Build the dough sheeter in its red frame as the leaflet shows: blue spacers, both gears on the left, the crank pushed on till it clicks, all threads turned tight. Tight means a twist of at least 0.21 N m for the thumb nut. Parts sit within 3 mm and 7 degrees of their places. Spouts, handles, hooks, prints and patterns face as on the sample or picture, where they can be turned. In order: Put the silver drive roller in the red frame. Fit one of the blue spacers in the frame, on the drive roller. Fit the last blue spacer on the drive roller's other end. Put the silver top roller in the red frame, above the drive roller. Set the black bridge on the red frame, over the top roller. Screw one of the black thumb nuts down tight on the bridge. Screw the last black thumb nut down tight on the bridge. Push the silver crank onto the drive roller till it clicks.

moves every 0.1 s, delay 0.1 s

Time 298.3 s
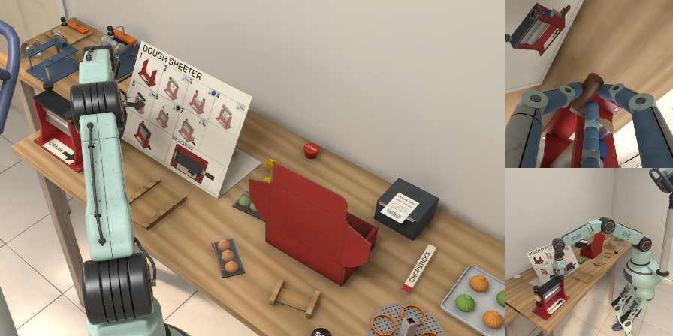C544 R402785585498600502440500420021t500482648i514513649m488512649e421697503

R504500499t500504498
hold
hold
R502500500
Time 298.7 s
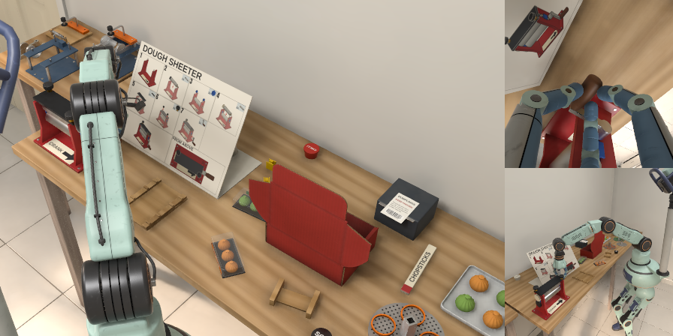C544 R403785584498600501440500420019t500484647i512513648m485512650e422696502

R503500500
R504500499
R504501499
hold
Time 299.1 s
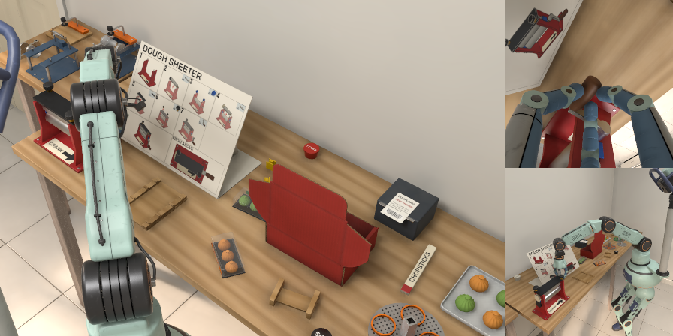C544 R404785584498600502440500420019t500484647i511513648m485512650e422695502

hold
hold
Rt500492499i506503499m492499499
Rm491497499
Rt500491499i506503499m489495499
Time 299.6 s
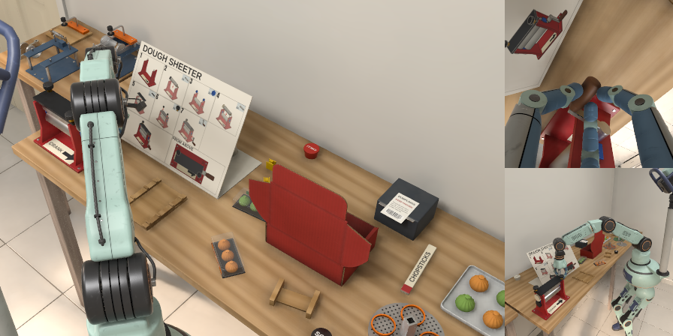C544 R404785584498600501440500420023t500481646i512514647m483512649e422695502

Rt500488500i506504499m489494498
Rt500487501i509505501m490494498
Rt500489501i510506502m495494498
Ri511504501
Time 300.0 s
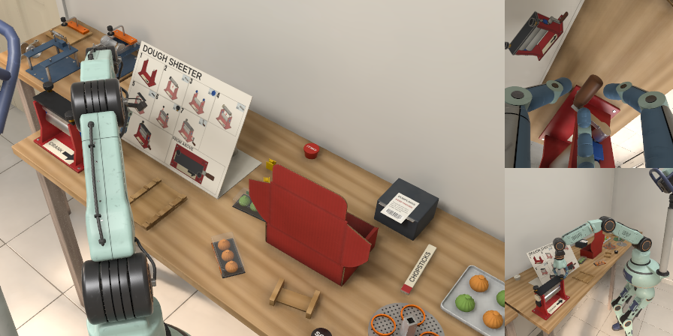C544 R404785584498600502440500420045t500467647i520519647m471507648e422695502

Rt500497500i509501500
Ri507499499
Ri504498499
hold
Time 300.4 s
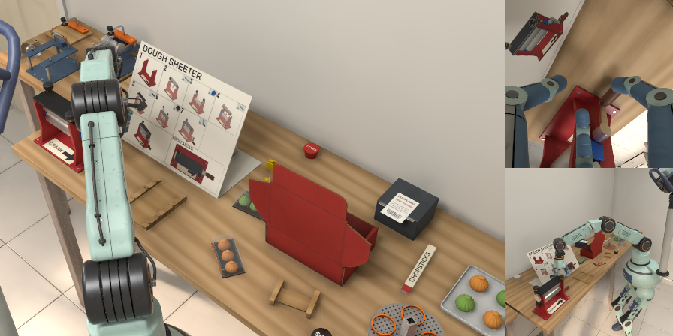C544 R404785584498600502440500420053t500463647i531520647m471507647e422695502

Ri501499500
R501499499t500502500i500499500m498511500
R503493497
R506486495i499499500
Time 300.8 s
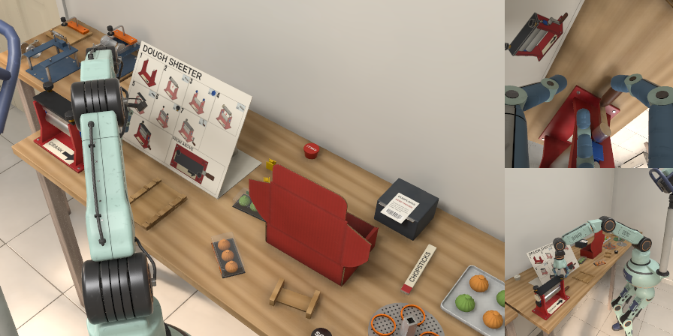C544 R405785584498600501440500420054t500463647i532519647m471511647e422695502

R512480490
R517480486
R516483487
R510489491
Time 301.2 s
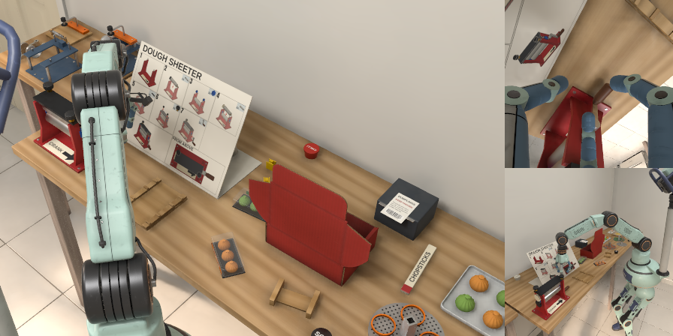C544 R410777579498600502440500420056t500464647i531518647m469517647e425686497

R505495496
hold
hold
hold
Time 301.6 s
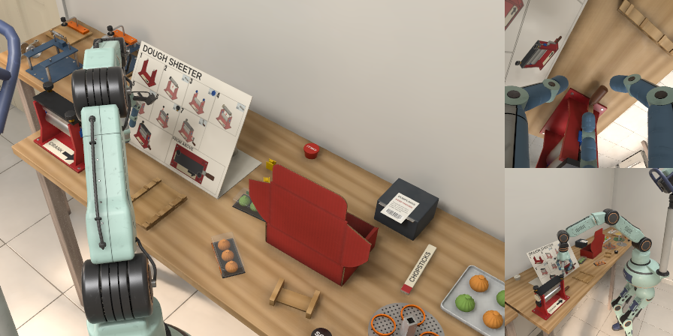C544 R412775577498600502440500420056t500464647i531518647m469517647e426683495

hold
hold
hold
hold
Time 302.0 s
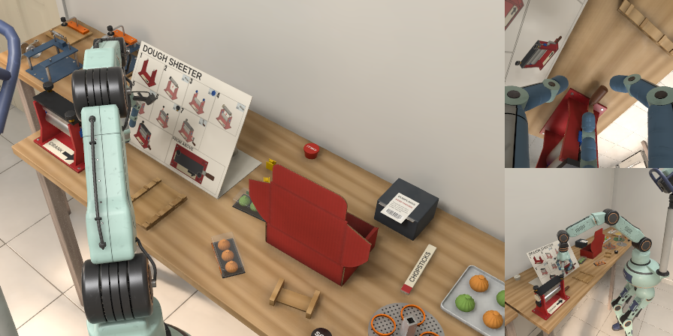C544 R412775577498600502440500420056t500464647i531518647m469517647e426683495

hold
hold
hold
hold
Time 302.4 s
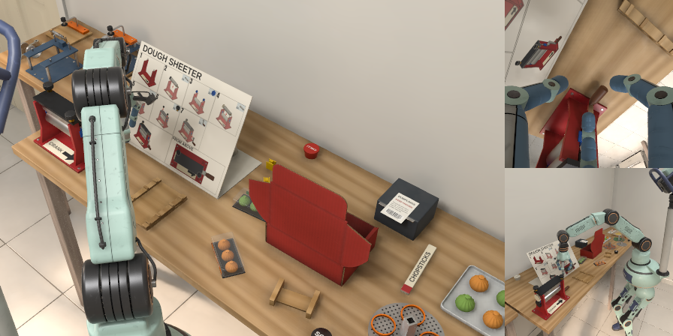C544 R412775578498600502440500420056t500464647i531518647m469517647e426683495

done
